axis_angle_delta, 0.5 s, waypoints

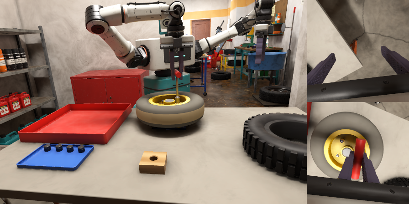R 352 -205 1047, 0 0 -100, 56 83 0, 21. L 470 249 1077, 0 0 -100, -34 94 0, 128. Base. Camera 973 -776 1197, -78 55 -29, 59 80 -6

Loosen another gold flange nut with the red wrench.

right position: 0.0 0.0 -0.4; rotation: 0.00 0.00 -1.00 10.6; gripper: 0.0
left position: -0.1 0.1 0.0
base: 0.0 0.0 0.0
